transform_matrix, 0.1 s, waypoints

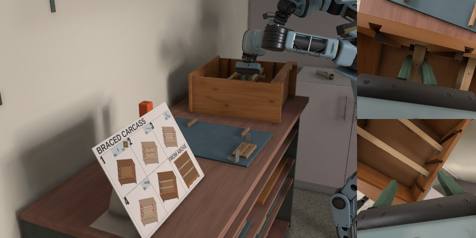R 562 29 295, 33 16 -93, 85 -47 22, 90. L 517 316 141, -11 36 -93, 96 29 -1, 21. Base. Camera -513 2001 750, 61 -70 -36, -76 -65 -2
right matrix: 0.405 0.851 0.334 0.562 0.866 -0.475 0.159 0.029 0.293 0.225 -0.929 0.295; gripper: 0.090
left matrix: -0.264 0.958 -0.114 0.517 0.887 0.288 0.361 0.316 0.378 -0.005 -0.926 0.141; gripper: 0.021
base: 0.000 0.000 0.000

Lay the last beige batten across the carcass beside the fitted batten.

right matrix: 0.405 0.851 0.334 0.562 0.866 -0.474 0.159 0.029 0.293 0.225 -0.929 0.295
left matrix: -0.262 0.957 -0.120 0.517 0.883 0.288 0.370 0.317 0.389 -0.009 -0.921 0.140; gripper: 0.000
